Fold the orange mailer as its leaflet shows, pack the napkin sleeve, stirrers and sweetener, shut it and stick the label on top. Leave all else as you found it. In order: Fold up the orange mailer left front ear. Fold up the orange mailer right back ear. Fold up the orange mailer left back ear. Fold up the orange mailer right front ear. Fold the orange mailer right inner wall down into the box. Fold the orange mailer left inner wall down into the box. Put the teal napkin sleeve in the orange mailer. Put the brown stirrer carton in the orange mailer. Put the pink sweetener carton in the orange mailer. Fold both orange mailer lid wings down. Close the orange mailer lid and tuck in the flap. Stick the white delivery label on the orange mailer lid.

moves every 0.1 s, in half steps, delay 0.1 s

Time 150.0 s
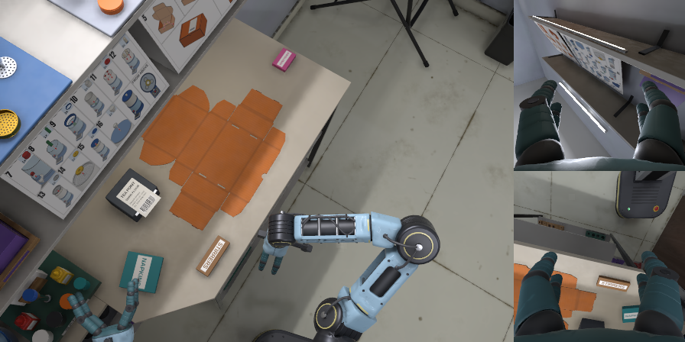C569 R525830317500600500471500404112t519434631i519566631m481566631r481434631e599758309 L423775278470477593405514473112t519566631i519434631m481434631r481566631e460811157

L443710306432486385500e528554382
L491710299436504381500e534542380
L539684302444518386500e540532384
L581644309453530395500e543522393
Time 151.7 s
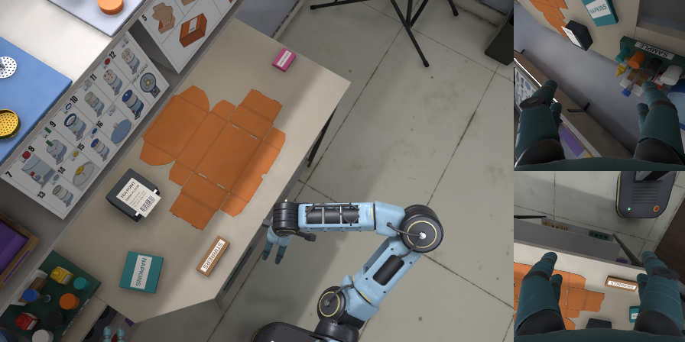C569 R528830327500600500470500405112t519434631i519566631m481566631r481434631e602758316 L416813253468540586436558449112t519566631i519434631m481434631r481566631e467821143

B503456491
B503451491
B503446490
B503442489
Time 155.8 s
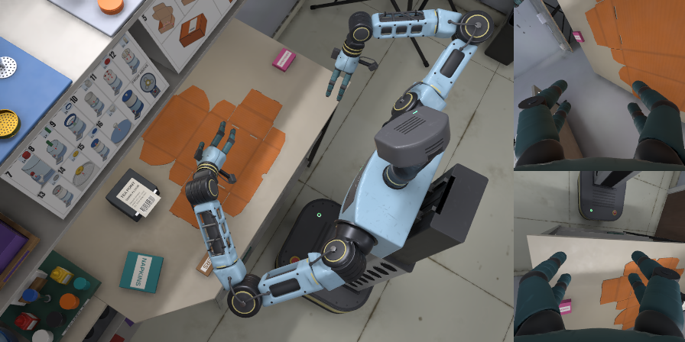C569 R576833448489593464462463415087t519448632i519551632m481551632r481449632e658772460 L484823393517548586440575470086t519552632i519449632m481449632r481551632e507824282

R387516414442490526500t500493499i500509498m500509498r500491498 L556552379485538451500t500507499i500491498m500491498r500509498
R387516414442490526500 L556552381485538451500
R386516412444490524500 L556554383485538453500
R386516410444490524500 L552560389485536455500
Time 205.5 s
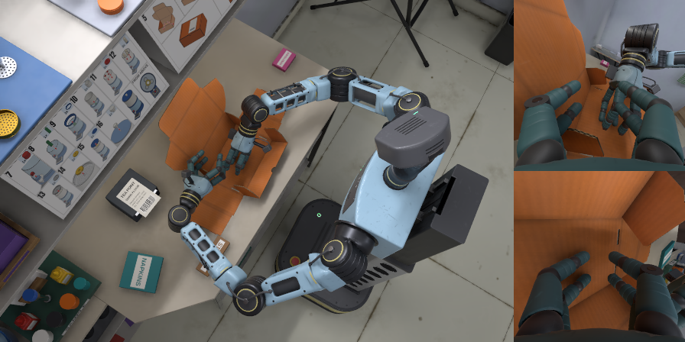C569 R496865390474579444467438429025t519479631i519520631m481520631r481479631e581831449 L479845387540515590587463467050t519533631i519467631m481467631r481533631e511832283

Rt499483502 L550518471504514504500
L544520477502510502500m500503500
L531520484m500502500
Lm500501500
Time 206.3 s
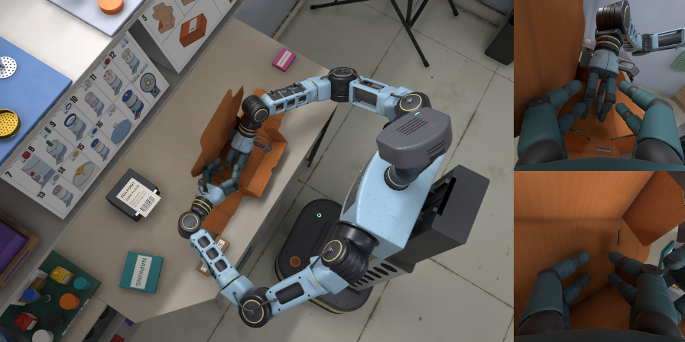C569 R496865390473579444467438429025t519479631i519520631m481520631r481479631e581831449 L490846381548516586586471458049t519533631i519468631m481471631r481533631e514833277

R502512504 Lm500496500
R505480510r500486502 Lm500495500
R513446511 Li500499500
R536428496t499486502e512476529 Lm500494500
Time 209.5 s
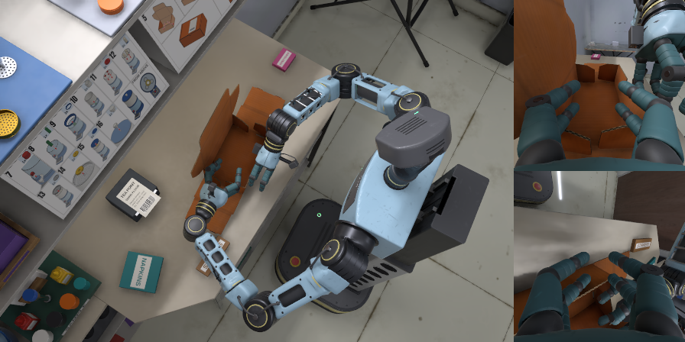C569 R516852372473579445466439429025t518479631i519520631m481520631r481479631e584830452 L491849381542517589590499457051t519533631i519466632m481461631r481532631e517835274

R555448552487506509500 Lm500501500
R548444587481508513500 L504516500502500500500m500502500r500503500
R541446613477508514500 Lm500504500r500504500
R533458631475508514500 Lm500504501
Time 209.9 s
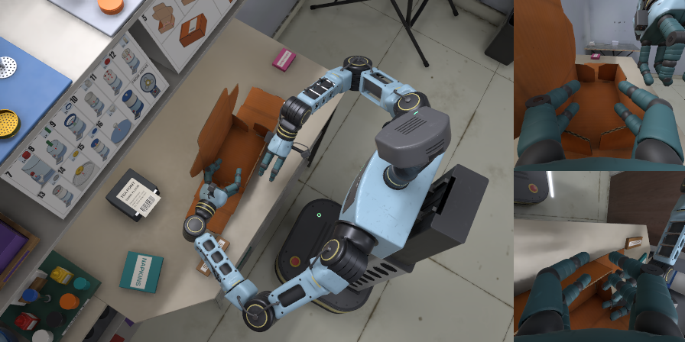C569 R523844381468573440467432434025t518479631i519521631m481521631r481479631e593830459 L491849381543517589590499457051t519533631i519466632m481462631r481531631e517835274

R527470640475510516500 Lm500505501r500505500
R522484646475510516500e636468535 Lr500505501
R518496648475512518500 Lm500504501r500505501
R516506649473512518500 L504516498m500503500r500505501
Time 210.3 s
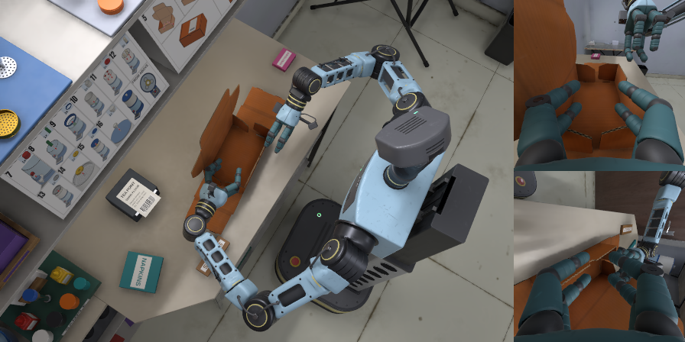C569 R526840402459561432470421447025t518479631i519521631m481521631r481479631e614827467 L491849381542517589590499457051t519533631i519466632m481466632r481532631e517835274

R514516647473514520500 Lm500503500
R512524647473514520500 Lr500505500
R514528647473514520500
R514528647473512518500 Lm500502499
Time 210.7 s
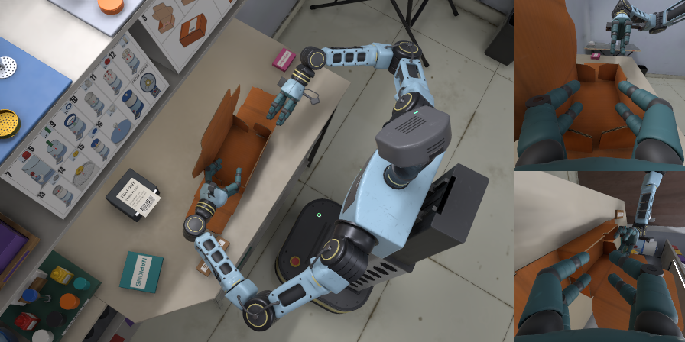C569 R528842425449546427475411461025t518479631i519521631m481521631r481479631e631823469 L491849381543517589590499457051t519533631i519466632m481467632r481533631e517835274

R516526645475512518500
R515524639479510515500
R513524631483508513500e484520495
R510530615487506507500
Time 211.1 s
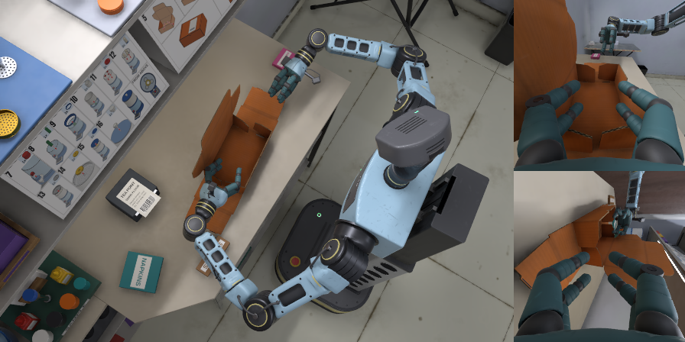C569 R529845448441531425482405475025t518479631i519521631m481521631r481479631e635826467 L491849381543517589590498457051t519533631i519466632m481468631r481534631e517835274

R504538596
R502532562
R498522530
hold
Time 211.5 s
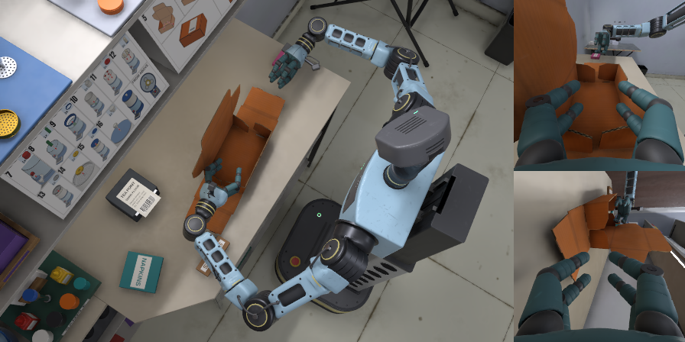C569 R530850463439526425484403480025t518479631i519521631m481521631r481479631e630828467 L491849381543517589590498457051t519533631i519466632m481468631r481534631e517835274

Lm500500501r500503501
hold
hold
Lm500501500r500502501
Lr500502500
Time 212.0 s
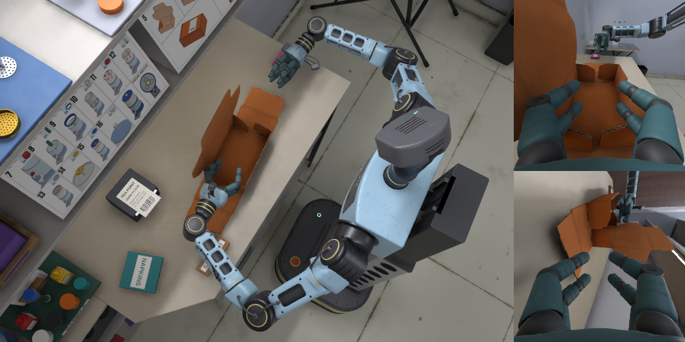C569 R530851464439526425483403480025t518479631i519521631m481521631r481479631e629829466 L491849381543517589590498457051t519533631i519466632m481467632r481534632e517835274

R496500498 Lm500501499
hold
hold
hold
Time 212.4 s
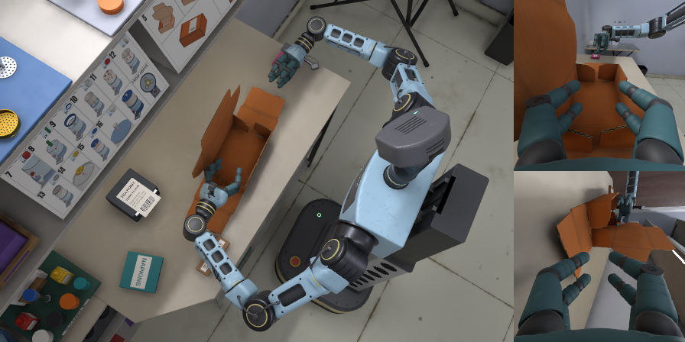C569 R529851464439526425483403480025t518479631i519521631m481521631r481479631e629829466 L491849381543517589590498457051t519533631i519466632m481467631r481533631e517835274

hold
Rt500498501i500502501m500502501r500498501
Rt500488503i500512503m500512503r500489503
Rt500474503i500528503m500528503r500473503 Lr500504500
Rt500464500i500538500m500538500r500462500
Rt500468497i500534497m500534497r500465497
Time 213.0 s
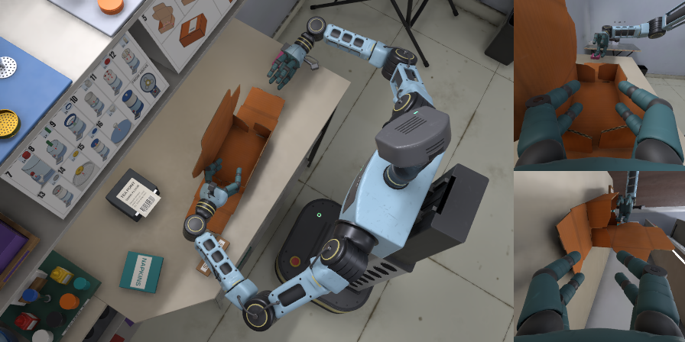C569 R529851464439526425483403480061t518461634i519538635m481538635r481463635e629829466 L491849381543517589590498457051t519533631i519466632m481467631r481533631e517835274

Rt500480496
Rt500491498 Lm500501501
Lr500504500
hold
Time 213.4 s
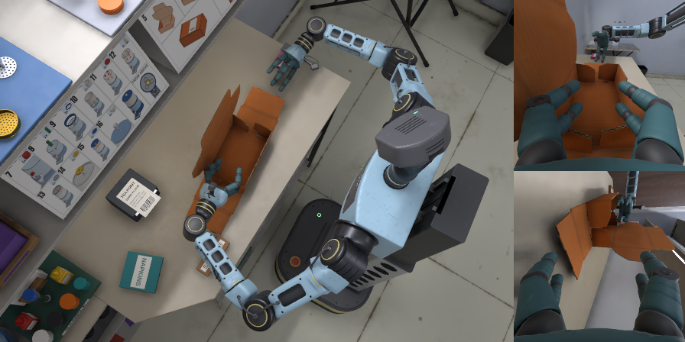C569 R529851464439526425483403480112t518434631i519565631m481565631r481435632e629829466 L491849381543517589590498457051t519533631i519466632m481467631r481533631e517835274

Ri500501500m500501500 Lm500501500
R498500498t500509500i500492500m500492500r500508500
R494504498t500512500i500488500m500488500r500512500
R488508497500498500500t500511500i500489500m500489500
R484512497t500503501i500494501m500494501r500506501
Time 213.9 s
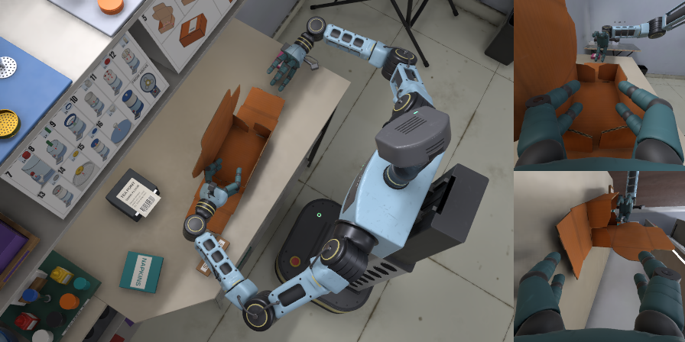C569 R529851464439526425483403480101t518442631i519559632m481559632r481441632e628829466 L491849381542517589590499457051t519533631i519466632m481467631r481533631e517835274

R482514499t500501500i500500499m500500499r500500499
R482514499502498500500t500505500i500493501m500493501r500506501
R484514499t500515500i500479501m500479501r500521501 Lr500504500
R488516497500498500500t500499499i500500499m500500499r500499499
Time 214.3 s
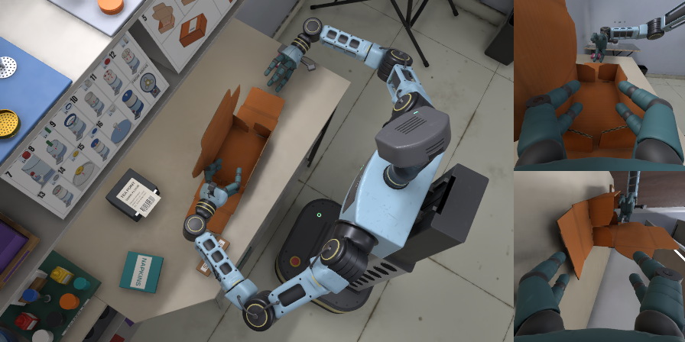C569 R527853464440526424484403480090t518447632i519553632m481553632r481446632e625831466 L491849381542517589590498457051t519533631i519466632m481467631r481533631e517835274

R492518495i500506499m500506499r500495499
R494518494t500493499r500491498
R497518490r500496499
R495512488 Lm500501499
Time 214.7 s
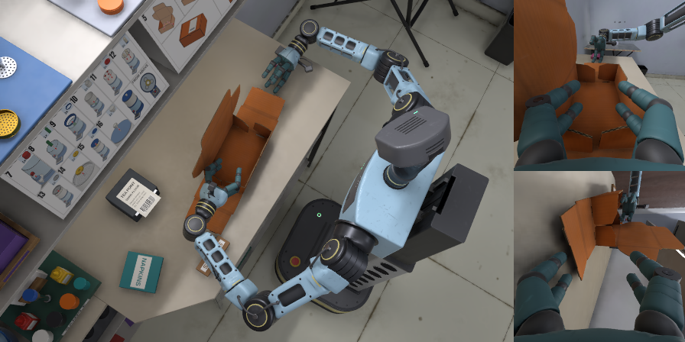C569 R525856463441526424484403480087t518447631i519551632m481551632r481449632e622832465 L491849381542517589590498457051t519533631i519466632m481467631r481533631e517835274

R493506483
R491502481t500499500
R489496479r500498500 Lr500505501
R490480477
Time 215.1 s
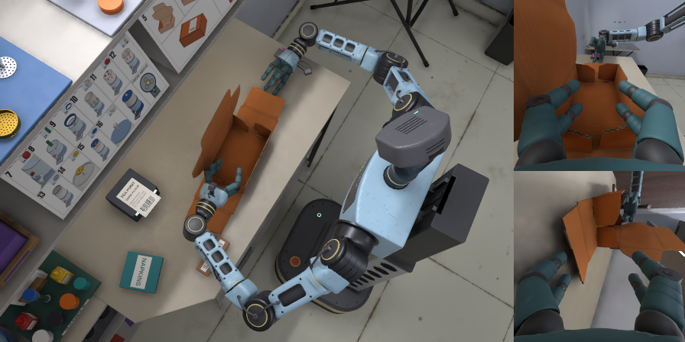C569 R525857462441526424484403480088t518449631i519553631m481553631r481449631e622833465 L491849381543517589590498457051t519533631i519466632m481467631r481533631e517835274

R490464477t500497500r500497499
R490452477t500499500r500499500
R490448475 Lm500500501r500503500
R488442471e507482511
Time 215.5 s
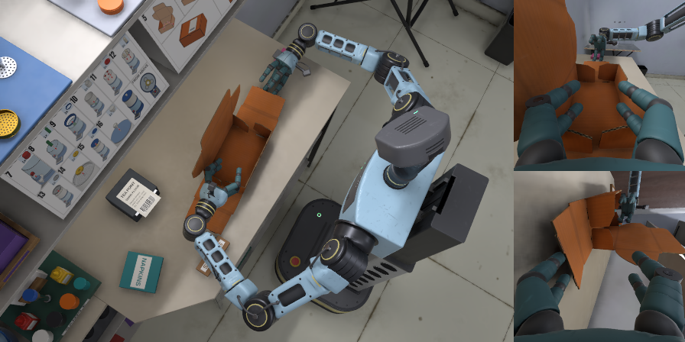C569 R523853458441526424484403480091t518446631i519553631m481553631r481446631e623832465 L491849381543517589590498457051t519533631i519466632m481467630r481534631e517835274

R484436467t500501500
R481430459 Lr500502500
R477426450
R472426440t500502501
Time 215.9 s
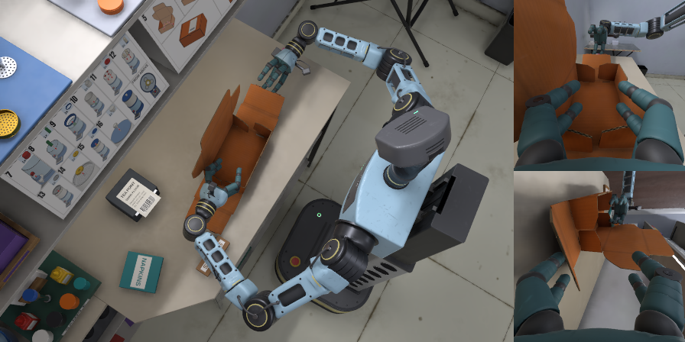C569 R521844454441526424484404479091t518446631i519553631m481553631r481447631e624829467 L491849381543517589590498457051t519533631i519466632m481466631r481534631e517835274

R469426432
R465432423502500500500
R459438417504500498500
R456450411506500496500t501501500e464488506
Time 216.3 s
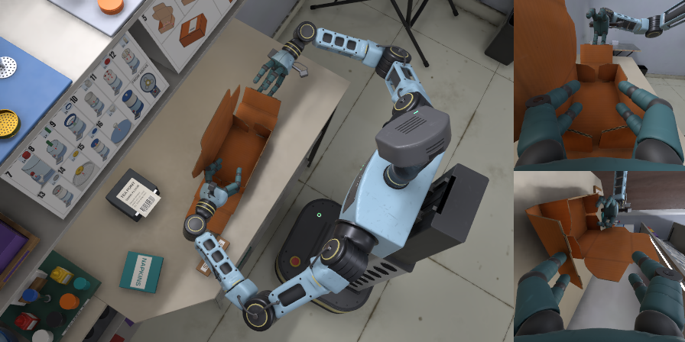C569 R517832444441527424483404479089t518447631i519553631m481553631r481447631e623828468 L491849381543517589590498457051t519533631i519466632m481466631r481533631e517835274

R454462407509500493500 Lm500502500
R452476405511500491500
R465488419511498493500 Lr500502500
R502494468500494500500
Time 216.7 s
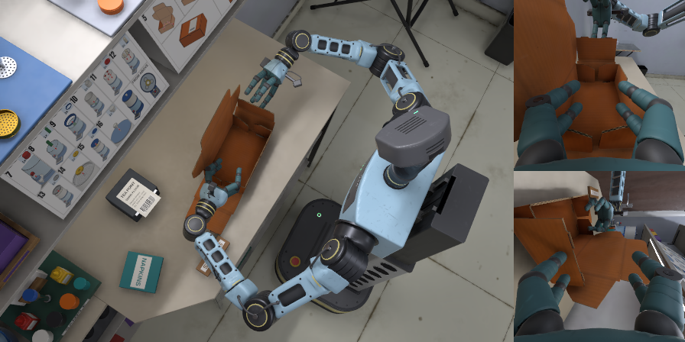C569 R510826430442532425480405475089t519448631i519553631m481553631r481447631e616826468 L491849381543517589590498457051t519533631i519466632m481467631r481533631e517835274

R537504523491488507500
R556530566485482511500
R555558582483478513500t499500500
R539582571481474513500
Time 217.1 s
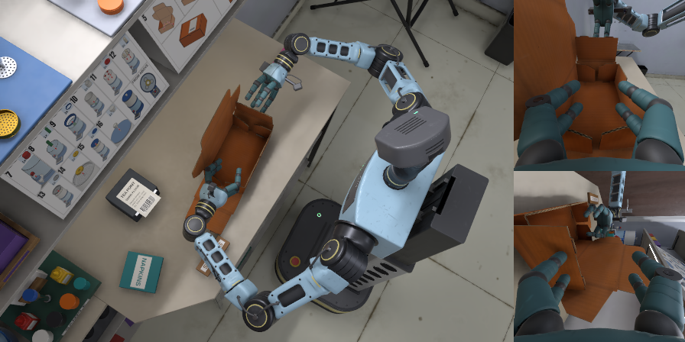C569 R513826429445531422483405475089t519448631i519553631m481553631r481447631e617827468 L491849381542517589590499457051t519533631i519466632m481467631r481533631e517835274

R525596548481474511500t499499499e478536476
R511600521483476511500t500499499 Lm500501499
R502592502483480509500
R493564483485488507500t500499500 Lr500504500
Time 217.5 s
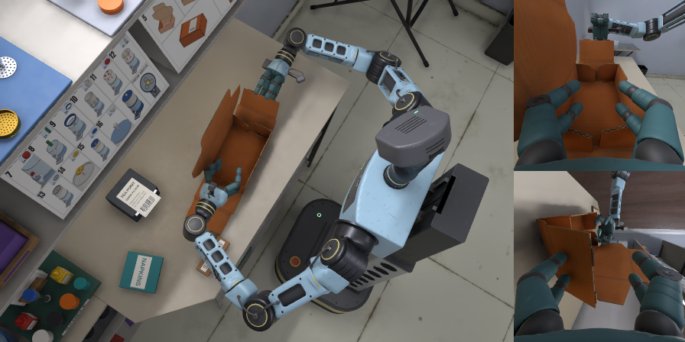C569 R518839438455519413491402483089t518447631i519553631m481553631r481447631e615832464 L491849381542517589590499457051t519533631i519466632m481467631r481532631e517835274

R488534473487494507500
R486508467490498505500
R486492467490500505500
R486484469488500505500 Lm500500501r500504501
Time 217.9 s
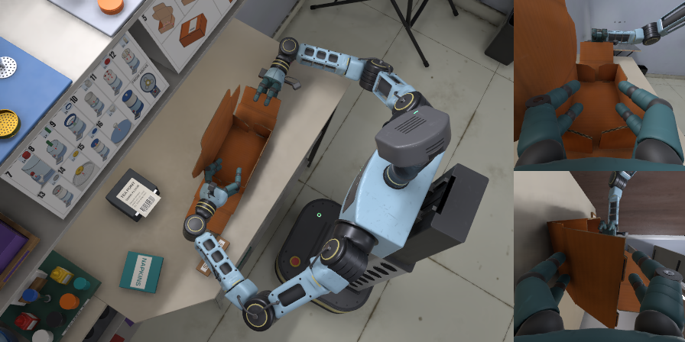C569 R516847436459511409496401490090t518446631i519553631m481553631r481446631e611837460 L491849381542517589590499457051t519533631i519466632m481468630r481533631e517835274

R486484469485500507500r500501500
R486490469485500507500 Lm500500501
R486494471487500507500
hold
